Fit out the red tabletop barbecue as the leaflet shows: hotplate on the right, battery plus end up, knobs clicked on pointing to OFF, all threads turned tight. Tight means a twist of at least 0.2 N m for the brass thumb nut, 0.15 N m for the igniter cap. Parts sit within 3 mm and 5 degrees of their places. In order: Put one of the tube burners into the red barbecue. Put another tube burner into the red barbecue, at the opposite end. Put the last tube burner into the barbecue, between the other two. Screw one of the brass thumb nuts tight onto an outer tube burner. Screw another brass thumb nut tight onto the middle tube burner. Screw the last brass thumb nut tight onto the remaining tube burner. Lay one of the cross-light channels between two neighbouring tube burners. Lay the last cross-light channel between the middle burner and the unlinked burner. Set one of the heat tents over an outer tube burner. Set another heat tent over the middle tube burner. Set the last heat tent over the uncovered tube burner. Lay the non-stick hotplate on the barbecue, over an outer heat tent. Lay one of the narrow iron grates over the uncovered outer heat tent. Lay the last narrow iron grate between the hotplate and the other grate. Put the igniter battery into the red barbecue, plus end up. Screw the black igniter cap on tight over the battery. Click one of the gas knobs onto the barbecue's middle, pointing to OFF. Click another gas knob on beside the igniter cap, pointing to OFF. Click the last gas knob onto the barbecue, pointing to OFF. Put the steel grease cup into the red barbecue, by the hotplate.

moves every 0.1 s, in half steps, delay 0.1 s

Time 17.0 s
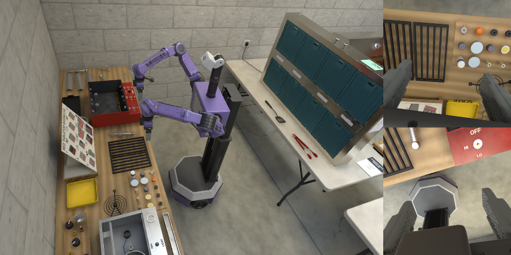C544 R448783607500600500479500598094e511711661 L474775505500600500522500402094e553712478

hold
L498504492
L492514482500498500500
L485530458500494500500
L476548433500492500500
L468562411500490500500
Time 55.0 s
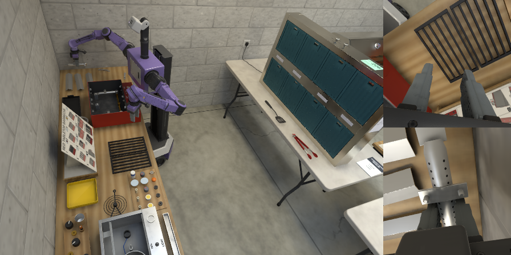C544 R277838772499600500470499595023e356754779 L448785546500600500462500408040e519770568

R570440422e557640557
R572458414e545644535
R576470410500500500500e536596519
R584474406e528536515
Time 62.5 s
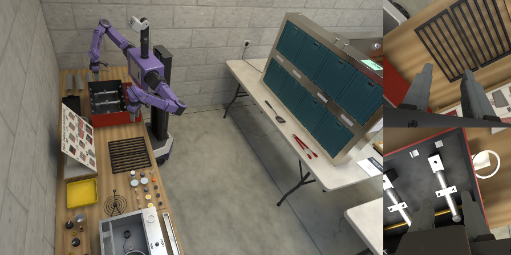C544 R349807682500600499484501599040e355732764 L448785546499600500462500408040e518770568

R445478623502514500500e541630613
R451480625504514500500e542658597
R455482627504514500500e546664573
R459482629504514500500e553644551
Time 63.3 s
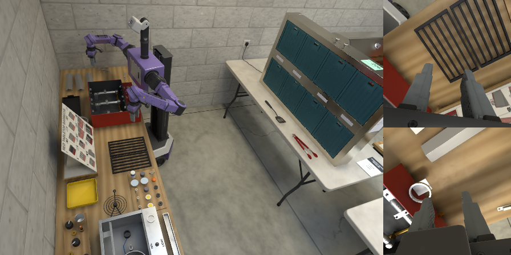C544 R333800725500600499501501600040e372776793 L448785546500600500462500408040e518770568

R489480636504514500500e577502534
R495478636504514500500e577488532
R497478636502514498500e577478530
R499478636502514498500e575472526
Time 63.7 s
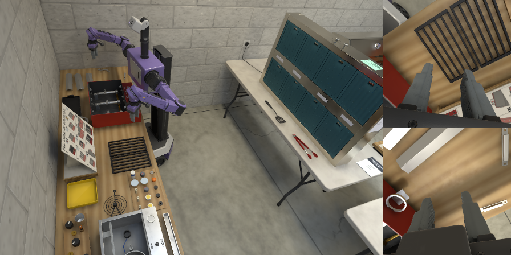C544 R330796748499600499510501600040e386779799 L448785546500600500462500408040e518770568

R499478636502514498500e571466522
R501480628504514500500e560466515
R501484614502512500500e550468511
R500494584502510500500e536478507
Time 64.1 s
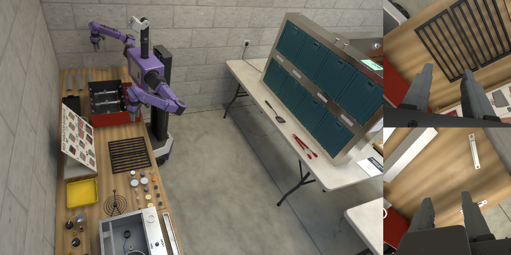C544 R330792771500600499518501598040e398774803 L448785546500600500462500408040e518770568

R499506550e526488505
R499512522
R500510508
hold
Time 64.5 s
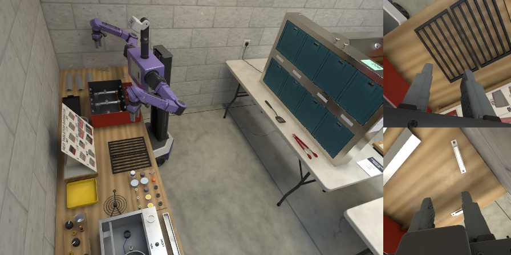C544 R330792782500600499522501598040e403772804 L448785546500600500462500408040e518770568

hold
hold
B498500503
B492500511
B483500525
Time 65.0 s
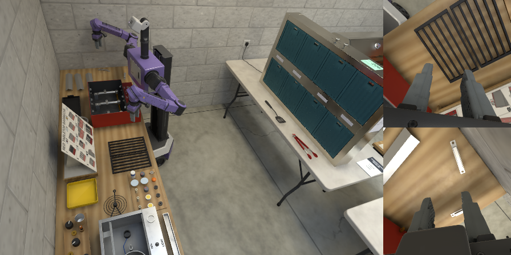C544 R330793782500600500522500598040e404772804 L448785546500600500462500407040e519770569

R502498500 L506498502 B473499539
R504498500 L510498502 B464498552
B456498563
R502500500 B450497570
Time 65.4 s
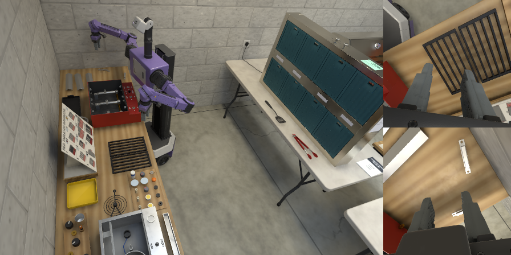C544 R329793775500600500513500599040e400772803 L470785551500600500471500404040e538770580

R500500500 L502498502 B445496577
B442496583
B441495584
B441495583
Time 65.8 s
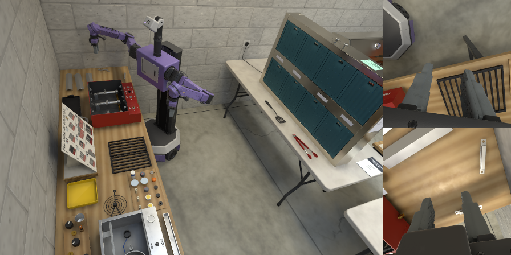C544 R331793759500600500492500600040e394772802 L515785570500600500491500400040e575771613

B443496580
B447496572
B453497566
B459497558
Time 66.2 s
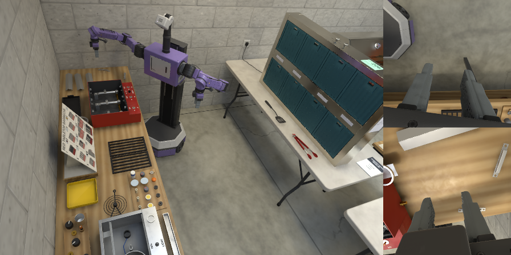C544 R336793744500600500470500595040e388772799 L558785600499600500514500401040e607771655

B467498545
R498500500 B476499533
L496500496 B486499518
R498502500 B495499509
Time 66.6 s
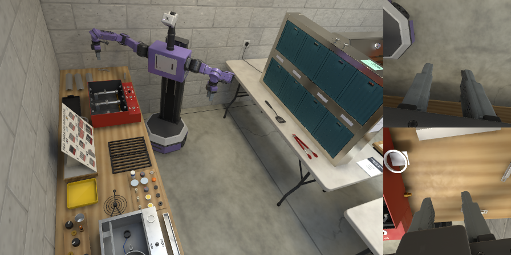C544 R341793735500600500457500590040e385772797 L581785623499600499527500404040e621771684

L494502494 B505499509
R498502498 B514500516
B523500528
R500500494 L500502496 B531501539
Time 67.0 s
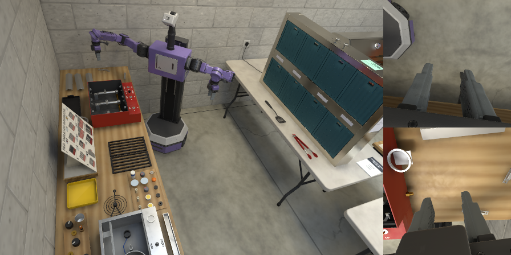C544 R341793731500600500455500589040e384772794 L582785624500600499530500404040e622770686

L502502498 B540501548
R500500494 B547502558
L502502498 B554503564
R500500494 B559504572
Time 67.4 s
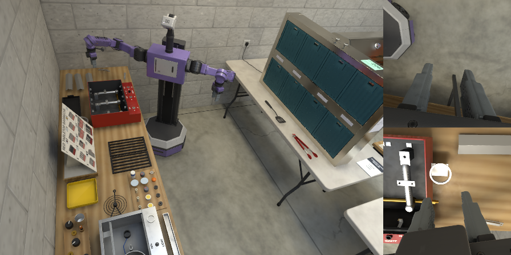C544 R339793698500600500445500583040e375772766 L592785621500600499540500409040e624771686

B565505577
B569505582
B573506585
B576506588
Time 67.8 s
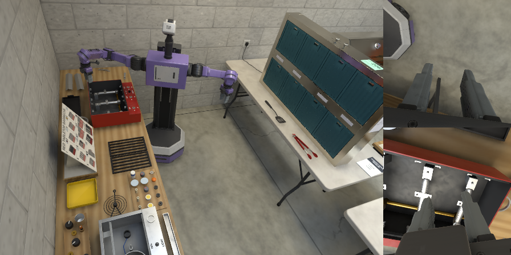C544 R346793641500600500429500570040e366772715 L609785618500600500558500419040e627771689

B578507590
L504502500 B578507590
B578507589
B577507587
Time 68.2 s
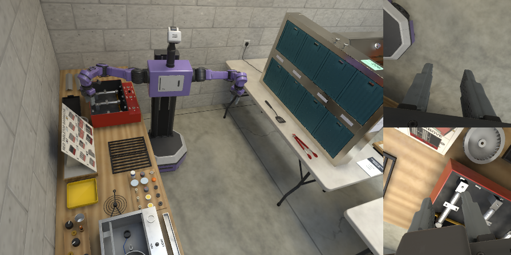C544 R369793576500600500414500551040e371772653 L630785618500600500576500436040e630771692

B574506583
B570506580
B566505574
B562505570
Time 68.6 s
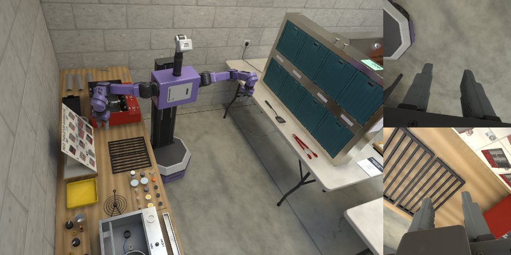C544 R406793521500600500404500529040e389772597 L649785623500600500589500455040e632771695

B556504561
B549504554
L498498502 B541503545
R496498506 L498498502 B534502537
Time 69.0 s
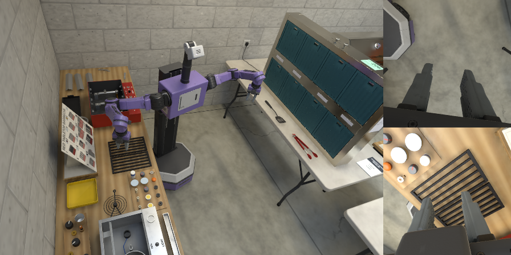C544 R443793486500600500401500511040e412772557 L663785630500600500596500472040e633771698

B525502526
L498498500 B517501517
R494500502 L496498498 B508501508
L496498500 B505501500
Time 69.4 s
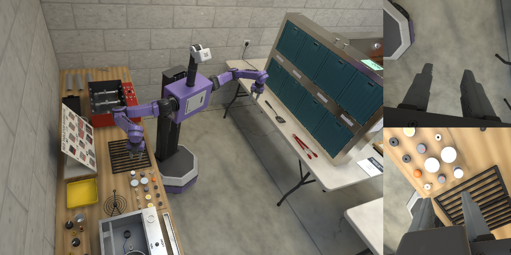C544 R462793472500600500400500503040e426772540 L670785634500600500598500481040e634771699

B509501492
B518501483
B528500472
R506502496 L506504492 B536500460
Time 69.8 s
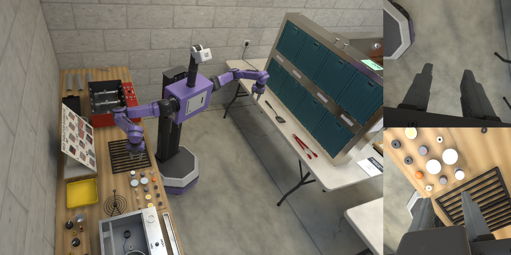C544 R461793470500600500400501504040e428772538 L672784630500600499598499480040e638770694

B545499450
R498502500 B552498441
L500498496 B558497433
R498502496 B563496429
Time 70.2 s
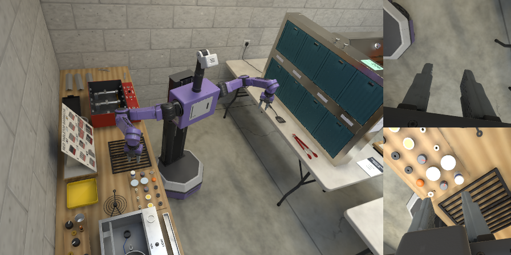C544 R458793466500600500401500514040e431772537 L684785602500600499595500469040e657770670

B569495425
B573494422
B576493420
B577493420
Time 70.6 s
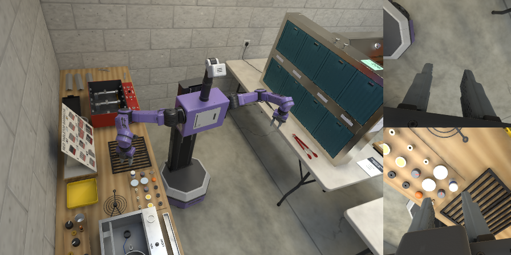C544 R448793461500600500406500533040e435772537 L696785552500600499588500452040e682770624

L498500498 B578493421
B578493423
B576493425
L498498500 B573493429
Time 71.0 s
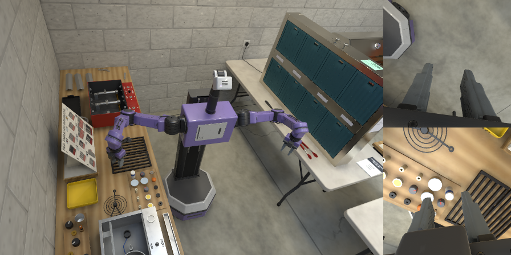C544 R435793458500600500415500553040e439772535 L697785492500600500575500434040e699770566

B569494434
B565495440
R500500502 B559496446
L500500504 B553496451
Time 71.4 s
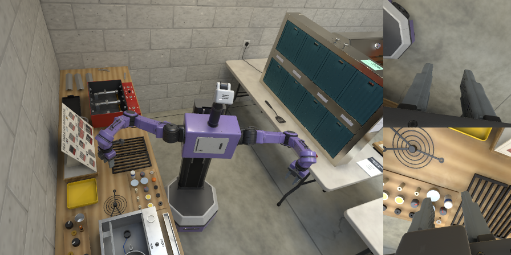C544 R424793457500600500427500568040e443772532 L688785440500600500561500421040e704770512

B546497458
B538497466
R500500502 B529498475
L502498506 B520498483
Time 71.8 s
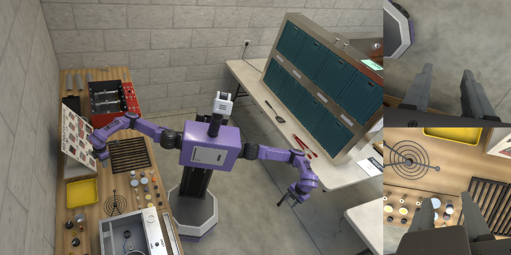C544 R417793457500600500436500577040e445772529 L676785406500600500550500413040e701770476

R502498500 L504498506 B511498493
B504498503
B504498518
B508499536
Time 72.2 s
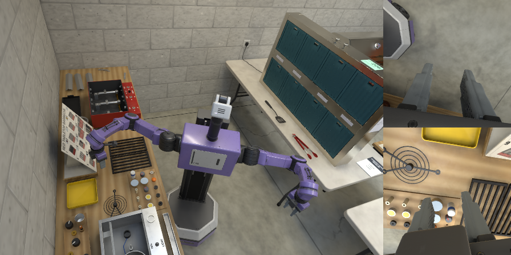C544 R415793456500600500438500579040e445772527 L673785398500600500547500412040e700770467

R500500496 L502500500 B513499553
B515499566
R502500494 L502502500 B515499569
B513499564
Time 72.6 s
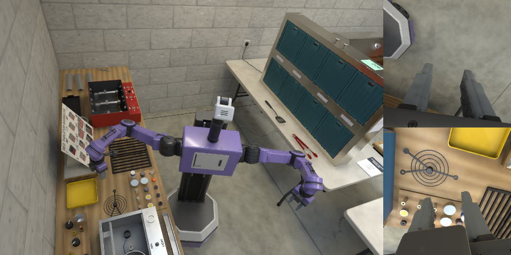C544 R420793434500600500430500571040e442772508 L683785407500600500557500418040e702770478

B510499548
L500498502 B506499526
R498500502 L498498498
R496500504
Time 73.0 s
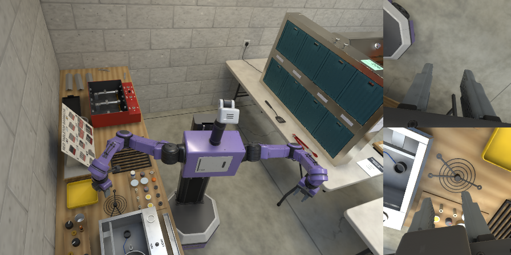C544 R430793411500600500421500561040e441772487 L694785419500600500568500426040e703771492

hold
L500500500
hold
hold
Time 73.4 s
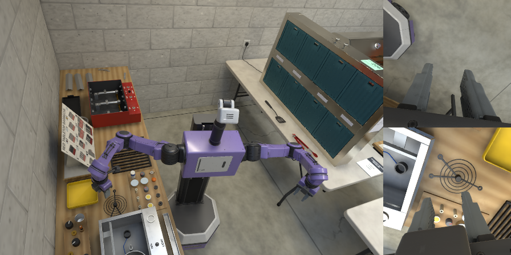C544 R430793411500600500421500561040e441772487 L694785419500600500568500426040e703770492

hold
hold
hold
hold
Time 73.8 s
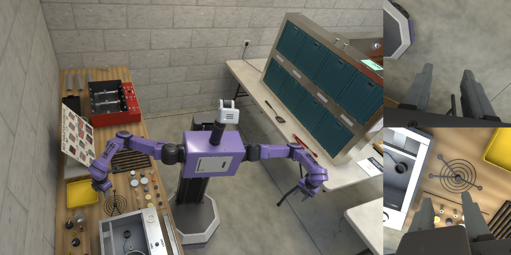C544 R430793412500600500421500561040e441772487 L693785419500600500568500426040e703770492

R494494494 B500500500
R486492486500502500500e494486488
R467506465500508500500e489476470
R449526445500512500500e485482454
R434542428500514500500
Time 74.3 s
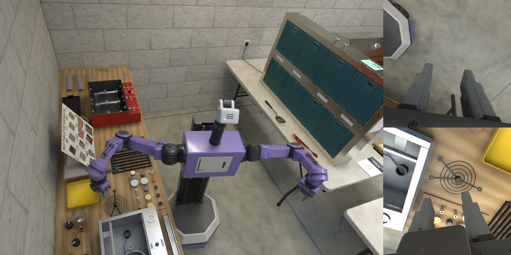C544 R427792409500600500422500563040e441770485 L694785419500600500567500426040e703771491

R426550422500514500500
R424552420498516502500
R424552420498516502500
R426552420498516502500
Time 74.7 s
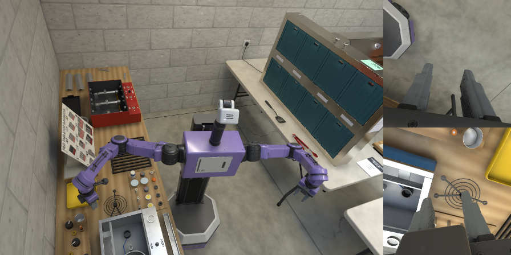C544 R415800397501600501428500569040e438769473 L693785418500600500567500426040e703771491

R430556424498516502500
R445562443498512504500
R463562463498508504500
R482548484
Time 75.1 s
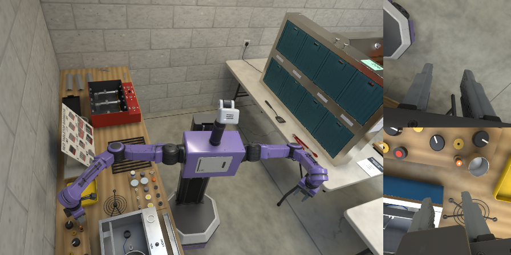C544 R404810384501600501435500576040e437768459 L694785418500600500568500426040e703771492

R494532494
hold
R500506500
hold
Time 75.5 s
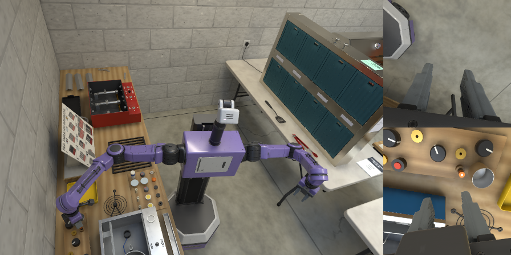C544 R402817382500600500436500577040e437768457 L694785419500600500568500426040e703771491

hold
R494510500500502500496
R484524502500506500500
R468550503500510500500
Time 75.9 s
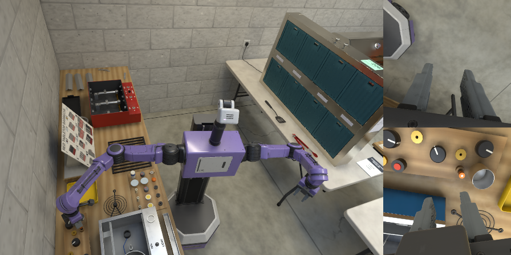C544 R401818382500600500436500577036e437768457 L694785419500600500568500426040e703770491

R452572503500514500500
R442590503500518500500
R438596502500520500500
R446586505500518500500
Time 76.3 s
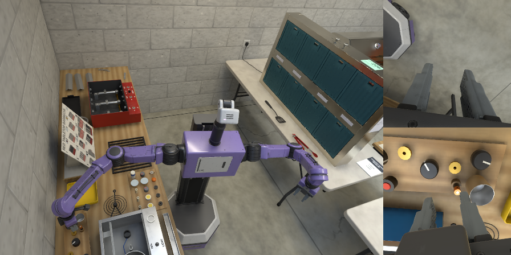C544 R393830382501600501443500582036e437768453 L693785419500600500568500426040e703771491

R456570503498514502500
R472548503
R486532502498504502500
hold
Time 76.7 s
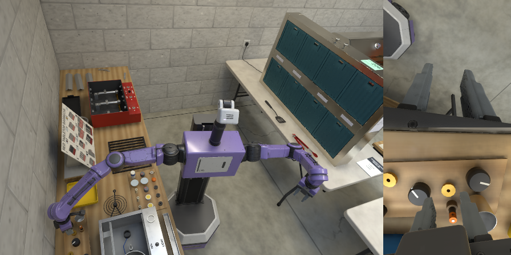C544 R386842383500600500449500586036e439768445 L693785418500600500568500426040e703771491

hold
hold
hold
R508490504
R514488506
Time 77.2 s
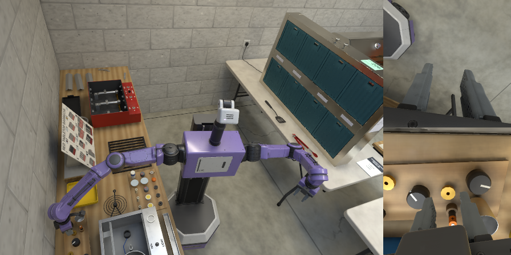C544 R386843383500600500450500586036e439769444 L694785418500600500568500426040e703771491

R516520508
R512560506
R506580504
R502570500
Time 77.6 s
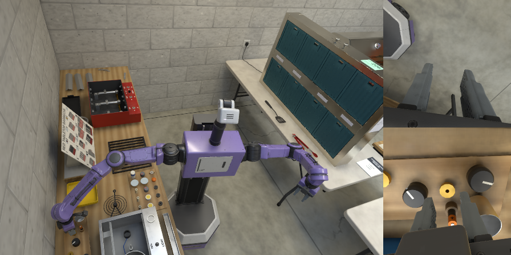C544 R388848384500600500450500586036e439769447 L694785419500600500568500426040e703770491

R500548500
R500530502
R500516502
hold
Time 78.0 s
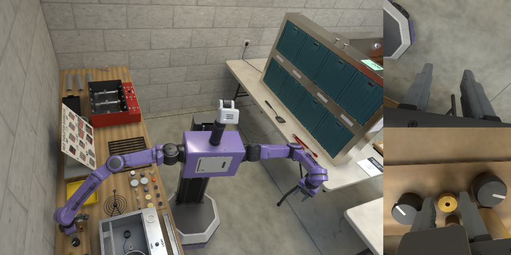C544 R388856384500600500450500586036e440770443 L694785418500600500568500426040e703771491

hold
hold
hold
R500498500500500500485
hold
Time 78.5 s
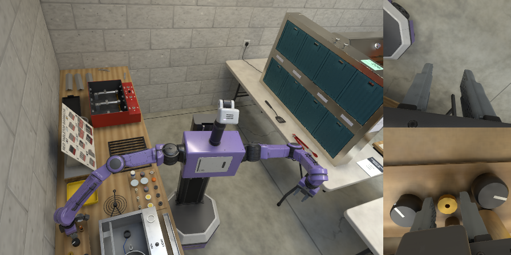C544 R388857384500600500450500586036e440771442 L693785418500600500568500426040e703771491

hold
hold
R502498500
R502484500
R502462500
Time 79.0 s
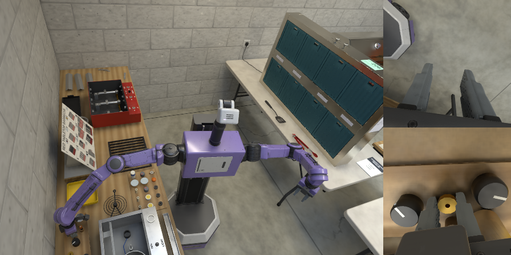C544 R388857384500600500450500586026e440771442 L693785418500600500568500426040e703771491

R500426500
R504396502500496500500
R512376502500482500500
R524372503500466500500
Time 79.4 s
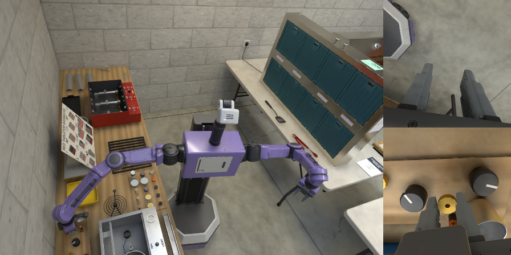C544 R388847384500600500449500586026e438769448 L693785418500600500568500426040e703770491

R536390505502446500500
R548412505502430500500
R554440505502418500500
R556458505502414500500
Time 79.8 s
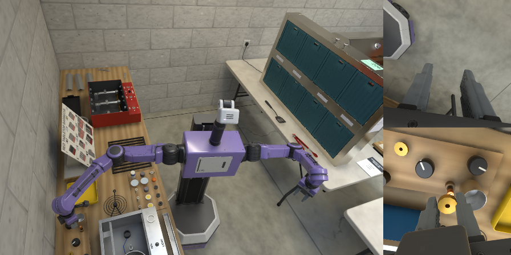C544 R394827385500600499428500569026e437769457 L694785419500600500568500426040e703770491

R558470505502414500500
R558472505502414498500
R560472505502414498500
R558472505500414498500
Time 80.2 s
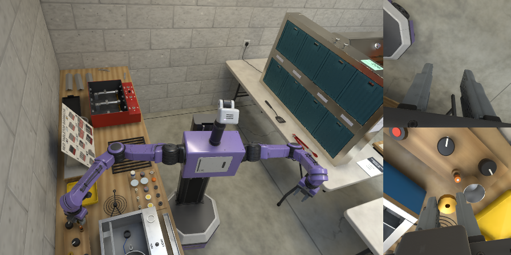C544 R403820385499600500403499526026e437771463 L693785418500600500568500426040e703770491

R558472505500414500500
R558472505500416498500
R558472505502416500500
R558474505502416500500
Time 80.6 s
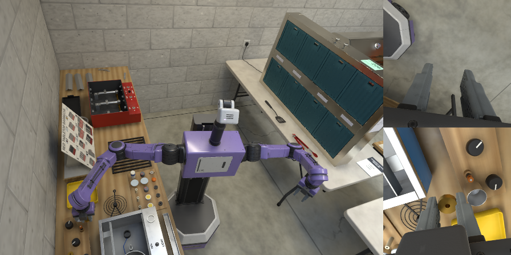C544 R413815386499600499403499475026e437772466 L693785418500600500568500426040e703770491

R558474505502414500500
R558472503502414498500
R558470505502416498500
R558472505500416498500
